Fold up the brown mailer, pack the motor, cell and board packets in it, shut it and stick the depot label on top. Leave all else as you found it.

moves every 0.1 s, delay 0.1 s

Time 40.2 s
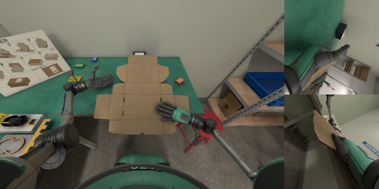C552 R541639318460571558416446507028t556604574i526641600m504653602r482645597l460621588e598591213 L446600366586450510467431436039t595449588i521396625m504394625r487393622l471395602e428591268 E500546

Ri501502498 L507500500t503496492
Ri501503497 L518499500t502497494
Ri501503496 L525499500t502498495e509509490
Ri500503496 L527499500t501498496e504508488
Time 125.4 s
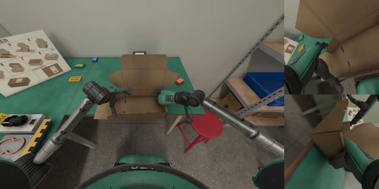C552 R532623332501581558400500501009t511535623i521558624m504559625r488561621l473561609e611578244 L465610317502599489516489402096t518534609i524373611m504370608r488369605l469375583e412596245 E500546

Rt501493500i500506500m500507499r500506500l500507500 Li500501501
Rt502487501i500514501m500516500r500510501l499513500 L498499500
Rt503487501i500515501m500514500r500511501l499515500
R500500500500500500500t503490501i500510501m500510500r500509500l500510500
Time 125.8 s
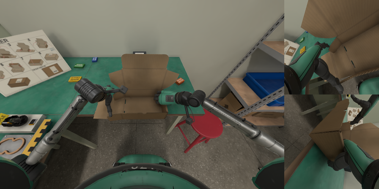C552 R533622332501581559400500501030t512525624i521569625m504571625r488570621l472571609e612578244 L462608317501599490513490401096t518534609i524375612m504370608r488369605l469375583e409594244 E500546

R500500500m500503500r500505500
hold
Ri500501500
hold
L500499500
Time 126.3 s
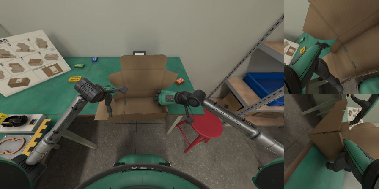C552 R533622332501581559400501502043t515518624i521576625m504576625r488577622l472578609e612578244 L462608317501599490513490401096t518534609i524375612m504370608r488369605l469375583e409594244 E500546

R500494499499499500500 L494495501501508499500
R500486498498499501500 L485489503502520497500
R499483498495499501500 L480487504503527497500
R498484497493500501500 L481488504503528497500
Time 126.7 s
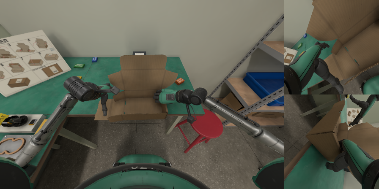C552 R532619332500582557400500501044t515518624i521576625m504576625r488577622l472578609e612576244 L458605318502600491493491401096t518534609i524375612m504370608r488369605l469375583e404591242 E500546

R499485497492500500500 L482491506502527497500
R500486497491500500500 L484494508502527497500
R499487496491500500500 L485497508502527497500
R499487496491500500500 L485498509502527497500
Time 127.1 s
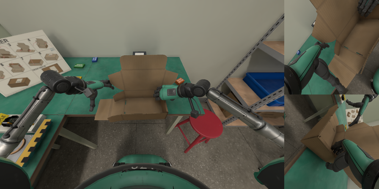C552 R532613330500589546400500501044t515518624i521576625m504576625r488577622l472578609e612575248 L450602321503600494453496412096t518534609i524375612m504370608r488369605l469375583e394584238 E500546

R498486495491500500500 L485500510502527496500
R498487495491500500500 L485501511503527496500
R497487494491500500500 L485502512503527497500
R497486494491500500500 L485502512503527498500
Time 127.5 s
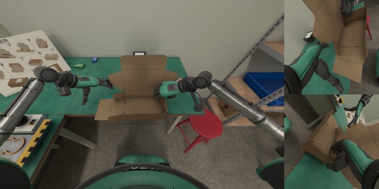C552 R531607327500594534400500501044t515518624i521576625m504576625r488577622l472578609e611574253 L444602326506600497422503437096t518534609i524375612m504370608r488369605l469375583e390579240 E500546

R496486494492500500500 L486502511502527497500
R496487494491501500500 L486502511502527497500
R496487493491501500500 L486502512502527497500
R496487494491500500500 L486502512503527498500
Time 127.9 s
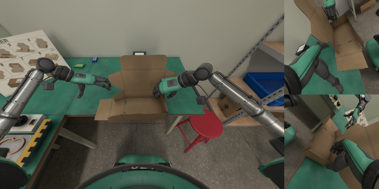C552 R530601324500598521400500502044t515518624i521576625m504576625r488577622l472578609e610573257 L438603331509600497404508474096t518534609i524375612m504370608r488369605l469375583e392577249 E500546

R497491496494500500500 L490502508502519498500
R499496498
hold
L500499499
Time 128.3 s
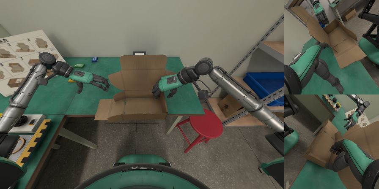C552 R529598322500599515400500502044t515518624i521576625m504576625r488577622l472578609e608572260 L435604334511599497401511496096t518534609i524375612m504370608r488369605l469375583e394576258 E500546

hold
hold
hold
L499500501
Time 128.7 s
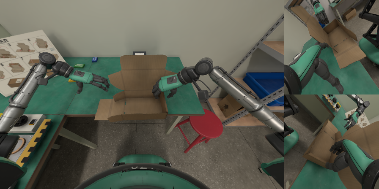C552 R529598322500599515400500502044t515518624i521576625m504576625r488577622l472578609e608572260 L435604334511599497401511495096t518534609i524375612m504370608r488369605l469375583e394576258 E500546

hold
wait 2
Lt509494504i500498499m500499500
Lt539469509i501493495m500495501r499498499
L500500500t560435499i502487490m500486499r498495499l498500501
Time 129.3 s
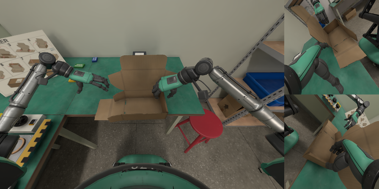C552 R529598322500599515400500502044t515518624i521576625m504576625r488577622l472578609e608572260 L435604334511599497401511495096t520533610i524374612m504369608r488369605l469375583e394576258 E500546

Lt553408477m500482496r496489495l495501501
Lt512400460i502491492m500486495r496490495l492502502
Lt480423463i501494493m500494498r497495497l493501501
Lt477460479m500499500r499498499l496501501
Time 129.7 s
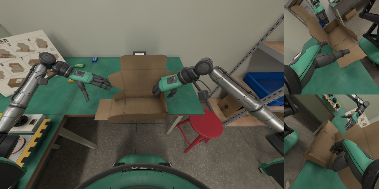C552 R529598322500599515400500502044t515518624i521576625m504576625r488577622l472578609e608572260 L435604334511599497401511495069t587439593i526361602m504350604r484358600l465377587e394576258 E500546

Lt487488495i501500500m500504504l498500500
Lt491503508i502506507m500537521r501514511l499501501
Lt487511516i502520517m500590510r504567520l503532518
Lt479517518i502525519m501603465r507601488l513573507
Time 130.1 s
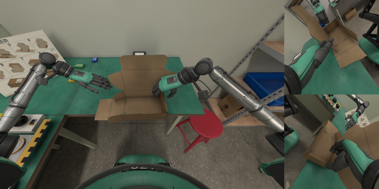C552 R529598322500599515400500502044t515518624i521576625m504576625r488577622l472578609e608572260 L435604334511599497401511495026t562400576i528359600m504359613r483360602l461378587e394576258 E500546

Lt477517513m501567440r506583447l516579471
Lt483510505i500510505l510548451
Lt491505501i499509504m500501482l506512462
Lt496503501m500500495r500500493l503500489
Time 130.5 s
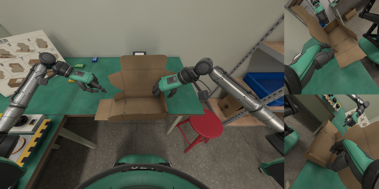C552 R529598322500599515400500502044t515518624i521576625m504576625r488577622l472578609e608572260 L435604334511599497401511495000t536419594i529384619m505460569r490464569l475464569e394576258 E500546

R499500500 Lt499502501i500504502r500499495l501499496
R485502496498500500500 L502505505
R465505492495499500500 L503512513498500500500t500501500r500500498
R462515493494499500500 L504517518497500499500r500500499l500500499
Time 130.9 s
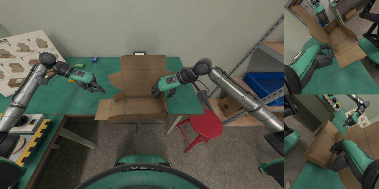C552 R526599322500599514400500502044t515518624i521576625m504576625r488577622l472578609e607573261 L435605335511599497401511495000t533421595i529390621m505460564r490463559l478463555e395576259 E500546

R472527495496500500500 L504517518497500499500
R486535497 L506516515498500499500
R495537498 L508515512499500498500
R499533499 L510515508
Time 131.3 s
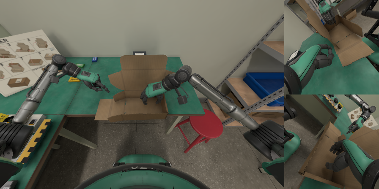C552 R514609319500600507400500501044t515518624i521576625m504576625r488577622l472578609e599579264 L437612342512599492401512495000t533422595i529390621m505460564r490463559l478463555e401576266 E500546

R499526499 L510514506499500499500
R500521500 L510514504499500498500
R500517500 L510513504
R500511500 L508509502500500499500
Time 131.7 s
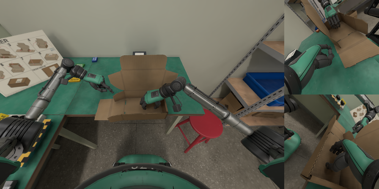C552 R514622319500600508400500501044t515518624i521576625m504576625r488577622l472578609e598582261 L442619345515598491401515495000t533422595i529390621m505460564r490463559l478463555e406578270 E500546

hold
hold
hold
hold
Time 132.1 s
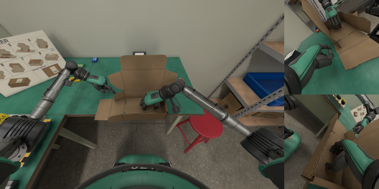C552 R514624319500600508400500501044t515517624i521576625m504576625r488577622l472578609e598583261 L444621346516598491401516495000t533422595i529390621m505460564r490463559l478463555e407579270 E500546

R501505500
R501507500
R501509500
hold
Rt501501501i499502501 L500501501
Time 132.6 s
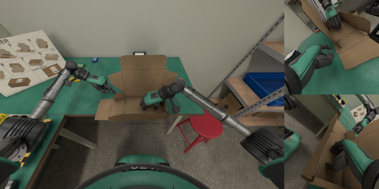C552 R513624320500600508400500501044t515517624i521575625m504576625r488577622l472578609e597583261 L444621346516598491401516495000t533422595i529390621m505460564r490463559l478463555e407579271 E500546

R502510500
hold
Ri500503500
R502510501499500500500t501502500
R502511501i500503500 L502506493500500497500
Rt501501500i500503500 L504514481500500494500
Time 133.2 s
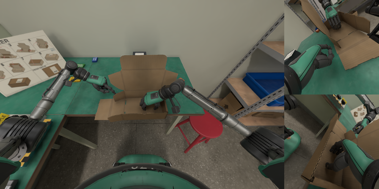C552 R513624319500600508400500501044t515517625i521575625m504576625r488577622l472578609e597583262 L444621346516598491401516495000t533422595i529390621m505460564r490463559l478463555e407579271 E500546

R501510500 L508516473502498493500
Ri500503501 L512512471505496494500
L518507472506494497500
Rt501502501 L524504475507492499500
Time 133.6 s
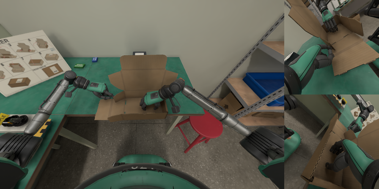C552 R513624319500600508400500501044t515517624i521576625m504576625r488577622l472578609e597583262 L447626335525597495403524492000t533422595i529390621m505460564r490463559l478463555e403585258 E500546

Ri500504501 L528503481505489500500
L529503487502487500500
Ri500504500 L528503493501487500500
Rt502502500 L526503497501487500500
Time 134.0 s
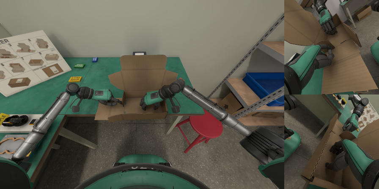C552 R513624320500600508400500501044t515517625i521575626m504576625r488577622l472578609e597583262 L458627327525597506406526479000t533422595i529391622m505460564r490463559l478463555e401590242 E500546

Ri500505500 L523503501502487501500i500499499
L520503504504487502500i500498499
L516502506506488502500
L513501506507489503500i500499500
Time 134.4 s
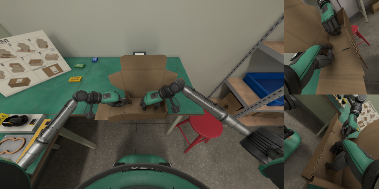C552 R514624320501600508400500501044t515517625i521576625m504576625r488577622l472578609e597583262 L468628326522597514411525461000t533422595i529391621m505460564r490463559l478463555e404593236 E500546

Ri500504501 L509501504505492503500i500499500
Rt502501500 Li500499500
hold
hold
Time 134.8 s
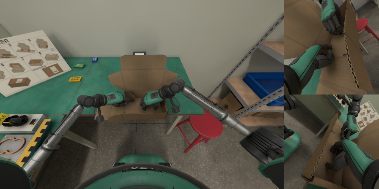C552 R513624320500600508400500501044t515517625i521576625m504576625r488577622l472578609e597583262 L472628328516596523415526453000t533422595i529390621m505460564r490463559l478463555e407595233 E500546

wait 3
Li500499499
hold
hold
Li499499500
hold
hold
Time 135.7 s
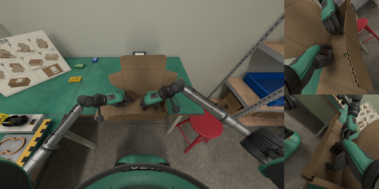C552 R513624320500600508400500501044t515517624i521576625m504576625r488577622l472578609e597583262 L472628328516596523415526453000t533422595i529390621m505460564r490463559l478463555e407595233 E500546

hold
L500501502
hold
Ri499505500
hold
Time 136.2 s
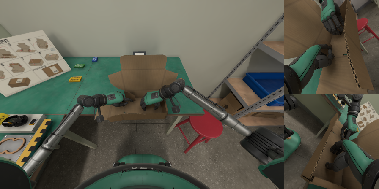C552 R513624320500600508400500501044t515517624i521576625m504576625r488577622l472578609e597583262 L472628328516596523415526453000t533422595i529390621m505460564r490463559l478463555e407595233 E500546

hold
hold
Ri500504501
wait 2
L500501502i499500500
hold
Rt502502500i501504500
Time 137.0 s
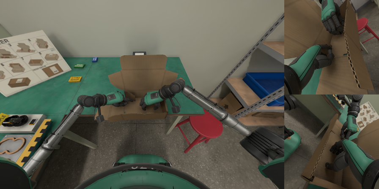C552 R513624320500600508400500501044t515517624i521577625m504576625r488577622l472578609e597583262 L472628328516596523415526453000t533422595i529390621m505460564r490463559l478463555e407595233 E500546

Li500501500
hold
L493502499496505498500
Ri500503501 L482503495492514496500
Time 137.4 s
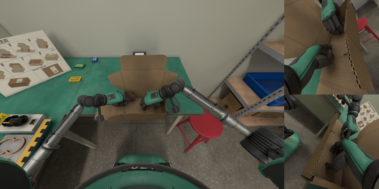C552 R514624320500600508400500501044t515517624i521577625m504576625r488577622l472578609e597583262 L472629328517596522415526454000t533422595i529391621m505460564r490463559l478463555e407595233 E500546

L472503497491520497500i500500501e487489520
L466502502494523498500
Rt501502500i500503501 L462496501496521499500i500501501
L459488496497517501500i500501500
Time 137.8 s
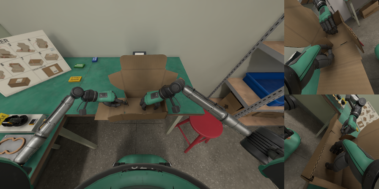C552 R513623320500600508400500501044t515517624i521577625m504576625r488577622l472578609e597583262 L460629326525597507406526478000t533422595i529389621m505460564r490463559l478463555e402591241 E500546

L463481485498511504500i500501500
L469476474498507505500
L476474465499504506500
L482474461500503507500
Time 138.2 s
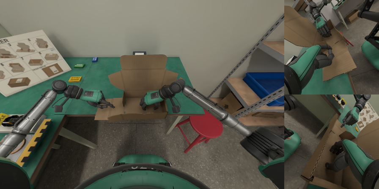C552 R513623320499600508400499501045t515517624i521576626m504576625r488577622l472578609e597583261 L444621318520598501402520492000t533422595i529390622m505460564r490463559l478463555e394583240 E500546

Ri500503500 L491478457499503506500
Rt501503501 L502482454499504505500
L517491459500503504500
L529503468500502503500
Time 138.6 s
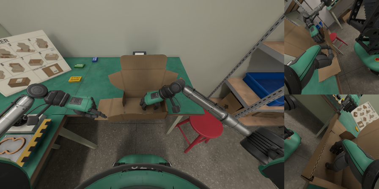C552 R514624320500600508400500501044t515517624i521577625m504576625r488577622l472578609e598583262 L441612299512599502401512497000t533422595i529390622m505460564r490463559l478463555e385574226 E500546

Rt501503500 L527513483500500501500
L514519497501497499500
L498520510501493497500
L486518520501489495500
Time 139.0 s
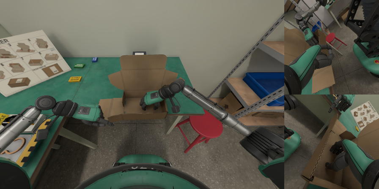C552 R513623319500600508400500501044t515518625i521577625m504576625r488577622l472578609e597583262 L450617293511599503401511494000t533422595i529390622m505460564r490463559l478463555e386575219 E500546

L485517528501489493500
L492518531501491490500
L502515533500495491500
Ri501502500 L511510533499499495500
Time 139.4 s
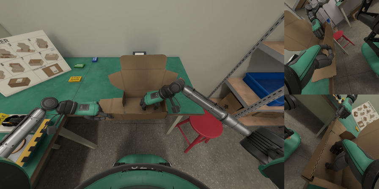C552 R514624320500600508400500501044t515517625i521577625m504576625r488577622l472578609e597583262 L446625305522597506405523481000t533422595i529390622m505460564r490463559l478463555e390580220 E500546

Rt501502500 L519506531499503498500i499499500
L524504526499506500500
Rt500502500i501501501 L527503520500509500500i499499499
L529502514500512500500i499498499
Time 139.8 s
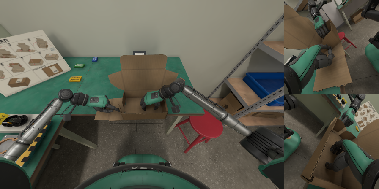C552 R514624320500600508400500501044t515517624i521577625m504576625r488577622l472578609e597583262 L455627317525597503404526487000t533422595i529391622m505460564r490463559l478463555e396586234 E500546

Ri500501501 L528502508500512500500i499498499
Rt500503500 L525503503500511500500
L521503499500510500500
L518502496500508500500
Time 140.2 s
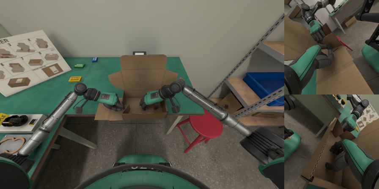C552 R513623320500600508400500501044t515517624i521576626m504576625r488577622l472578609e597583262 L467628319526597499404526504000t533422595i528390621m505460564r490463559l478463555e402589246 E500546

L515502494498506500500i501499499
L511503493497506500500
L507503496
L503501499499501500500i501500500
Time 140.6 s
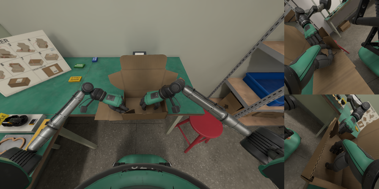C552 R513623320500600508400500501044t515517624i521576626m504576625r488577622l472578609e597583262 L473629316526596494404526513000t533422595i528390621m505460564r490463559l478463555e405590249 E500546

Rt500504500 Li501501500
hold
Ri500502500 Li501501501
Li501499500
Li501499500
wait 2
